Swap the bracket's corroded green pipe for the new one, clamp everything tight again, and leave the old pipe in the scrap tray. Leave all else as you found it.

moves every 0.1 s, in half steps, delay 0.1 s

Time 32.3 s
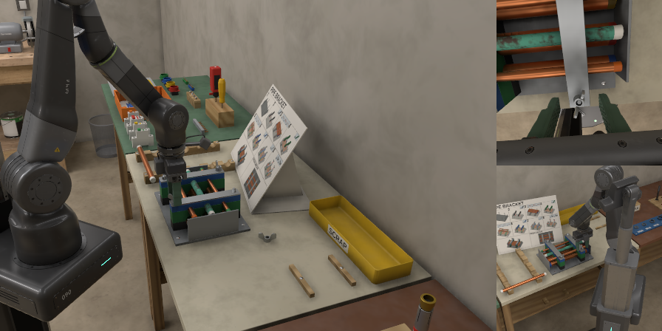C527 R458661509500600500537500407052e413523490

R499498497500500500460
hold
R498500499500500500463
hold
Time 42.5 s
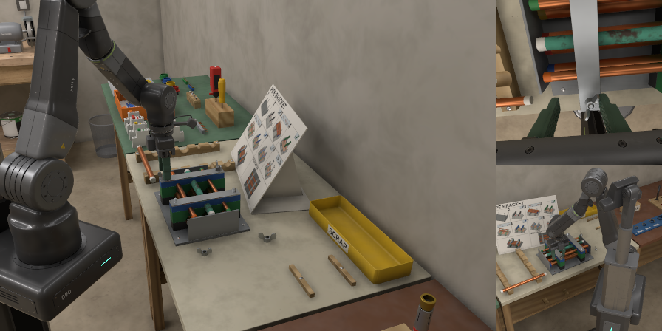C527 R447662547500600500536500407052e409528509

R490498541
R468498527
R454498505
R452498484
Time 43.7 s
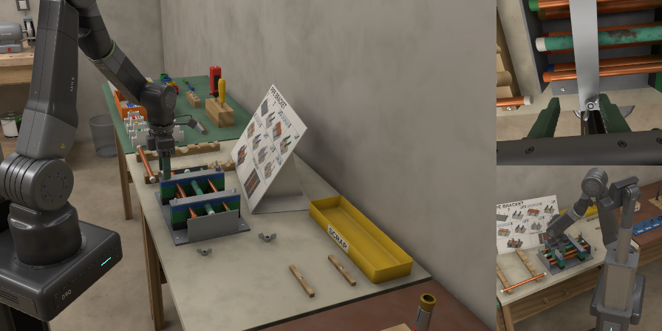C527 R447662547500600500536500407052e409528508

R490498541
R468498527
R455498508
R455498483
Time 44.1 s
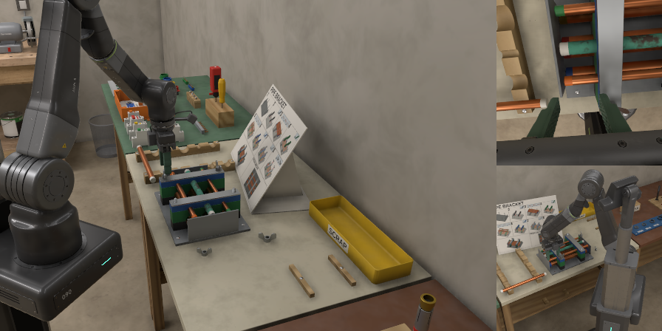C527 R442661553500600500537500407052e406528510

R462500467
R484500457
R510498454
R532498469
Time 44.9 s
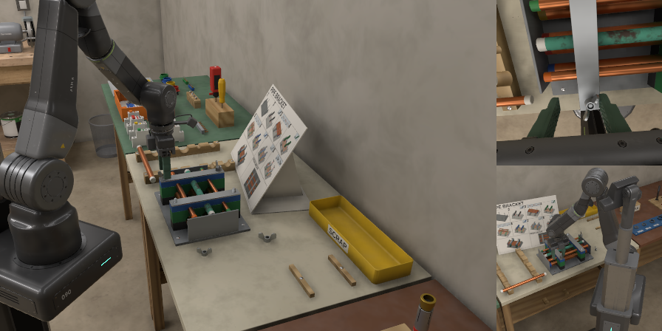C527 R447661547500600500536500407052e409528508

R488498541
R468498527
R455498506
R455498483
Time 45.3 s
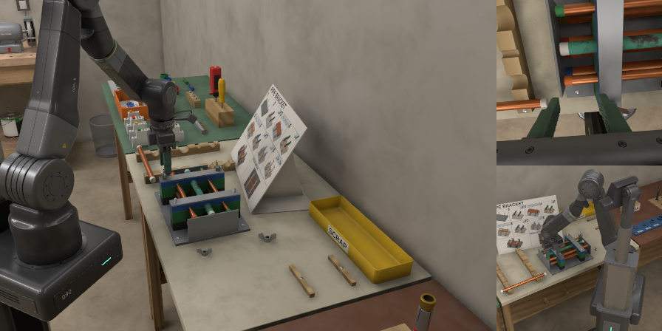C527 R442661553500600500537499407052e406528510

R461498466
R483498457
R509500456
R534500470
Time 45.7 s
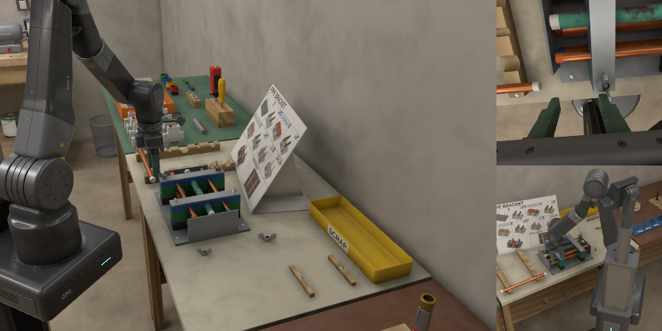C527 R438661545500600500537500407051e404526505

R547500489
R546500510
R537500520
R510500493
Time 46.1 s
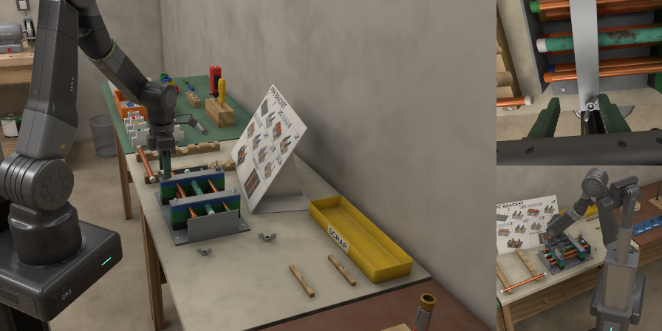C527 R446661546500600500536500407052e408527506

R485500462
R484498464
hold
hold
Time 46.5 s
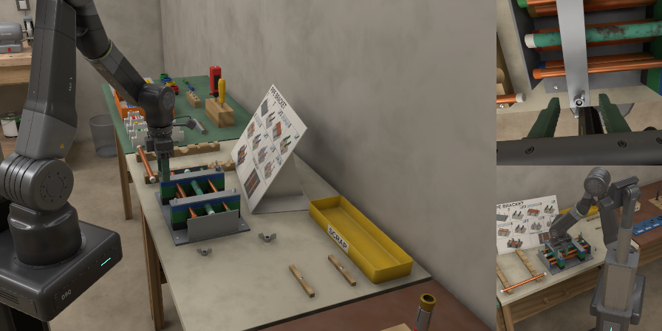C527 R445661541500600500537500407052e408526504

R500500500500500500460
R499500497500500500460
R499498497500500500460
hold
hold
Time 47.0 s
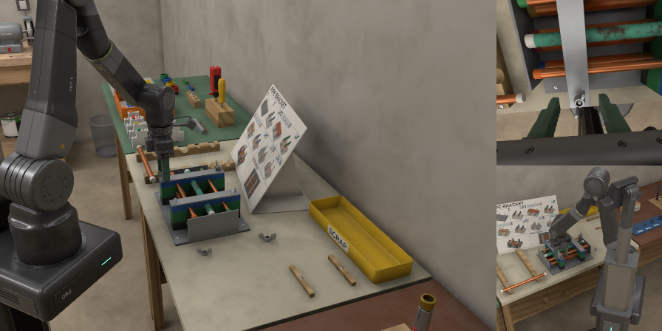C527 R445661541500600500537500407046e407526504

R501500498500498500465
hold
hold
hold
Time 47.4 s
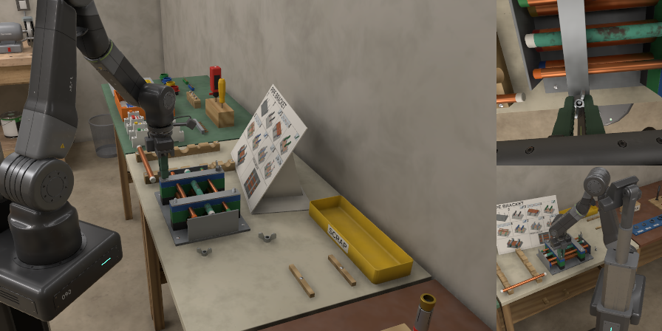C527 R445661541500600499537499407012e408526504

R501496498
R501492498
hold
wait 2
R503486495
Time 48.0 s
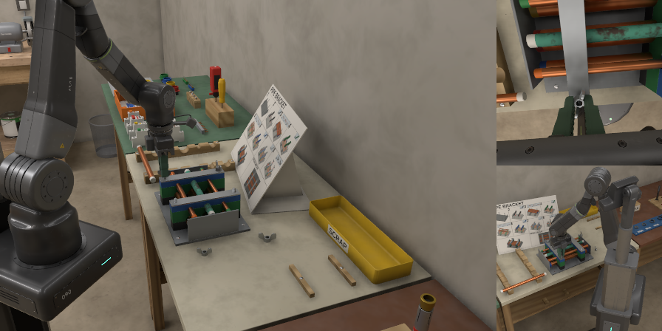C527 R445660541500600500537500407012e407526504

R509476486
R527478466
R545484446
R558492432
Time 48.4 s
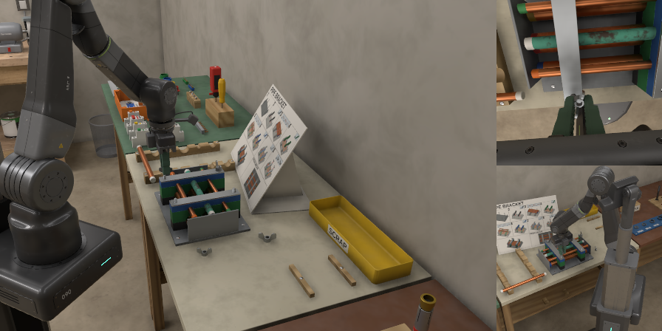C527 R449656536500600500537500407012e408524498

R564496424
R568498419
R568500419
R567500418
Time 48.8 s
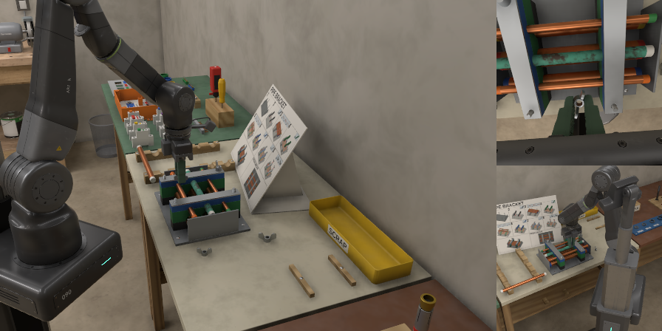C527 R463656520500600500537500407012e414524492

R567498418
R568500421
R568502421
R563512426
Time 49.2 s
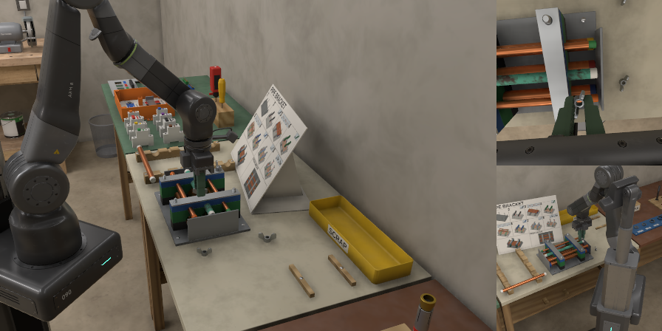C527 R478656502500600500537500407012e423525487

R556526431
R545546446
R533562462
R518578480
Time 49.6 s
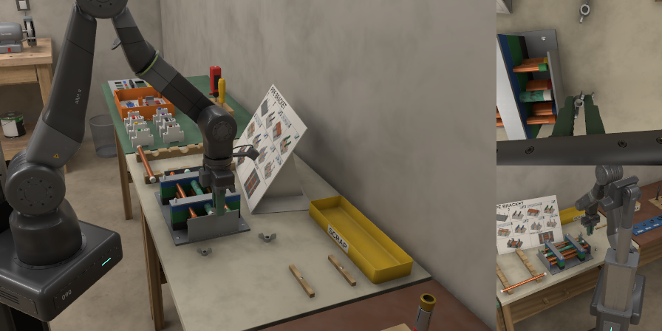C527 R489662490500600500537500407012e433529485

R507586490501502498500
R500574496
R498552499
R498532499
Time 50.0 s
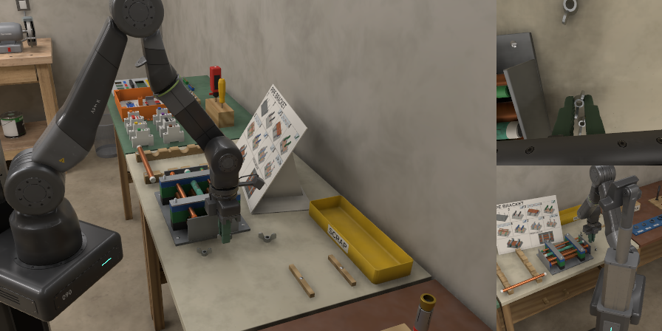C527 R492681487500600500537500407012e450540490

R498518499
R498510499
R498504499500500500524
hold
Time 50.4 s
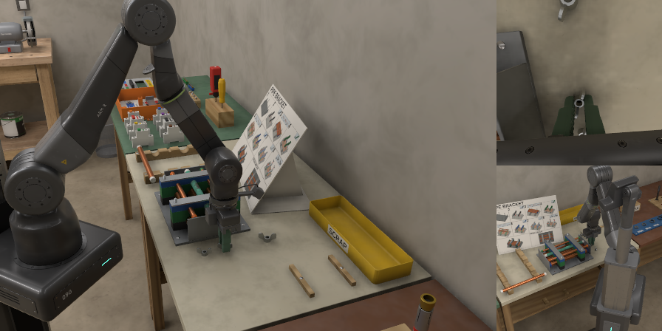C527 R492685487500600500536500407012e453542490

hold
hold
hold
hold
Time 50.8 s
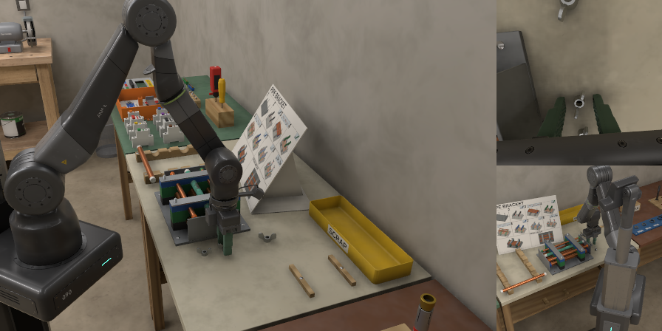C527 R492685487500600500537500407036e453542490

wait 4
R496498498
hold
hold
hold
R498486499
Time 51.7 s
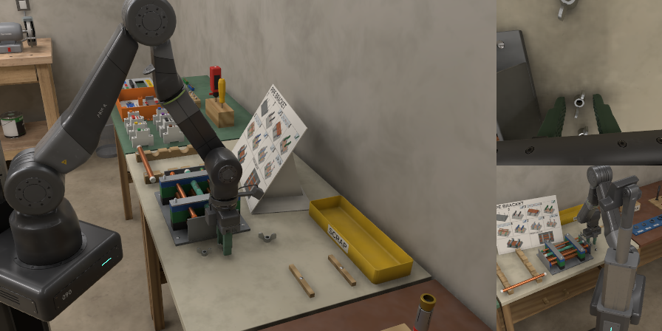C527 R491685487500600500537500407036e453542490

R498468499
R498446499
R496428500500502500500
R496412505500512500500
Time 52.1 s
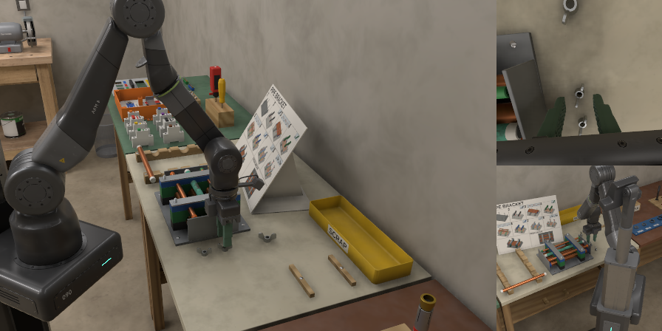C527 R491674487500600500536500407036e444535487

R496408514500524500500
R495420531500536500500
R493438548500546500500
R490458568500552500500
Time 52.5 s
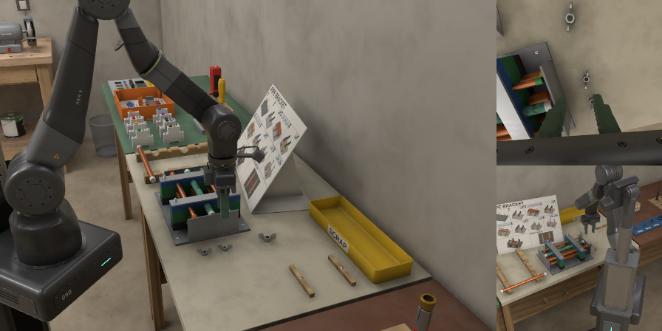C527 R491656494501600500510500401036e430528486

R489476585500552500500
R487488595502552501500
R487496600502552501500
R487500600502552501500
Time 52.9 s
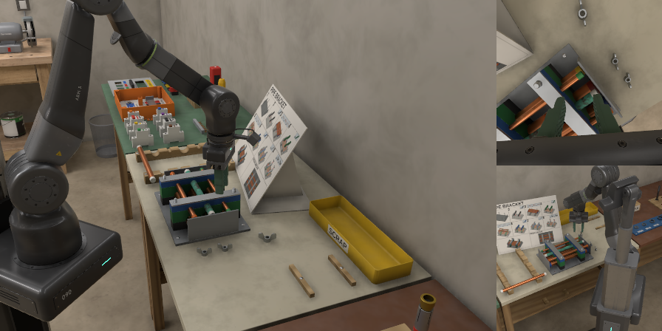C527 R488653512500600500475500403036e427528491

R487500600502552501500
R485500599500552500500
R485500599500550500500
R488502598503542499500
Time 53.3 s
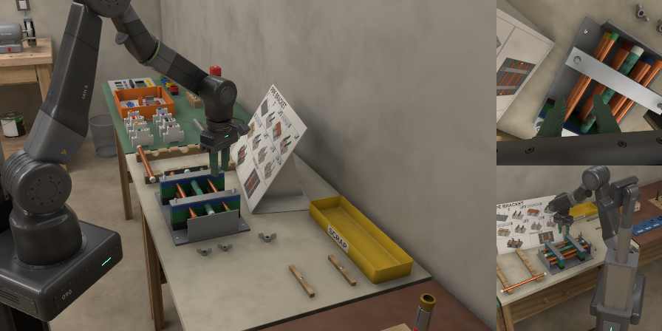C527 R485653537500600499436499423036e426531504

R489506594503530499500
R491516577502516501500
R492526556502506501500
R495530531
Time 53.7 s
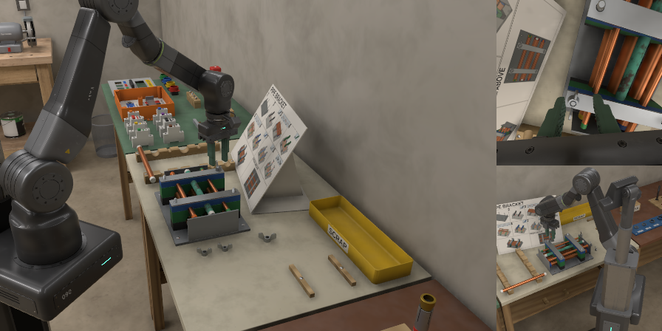C527 R484657555500600499425500434036e428536514

R498530510
R500524500
R499514497500500500464
R499506497
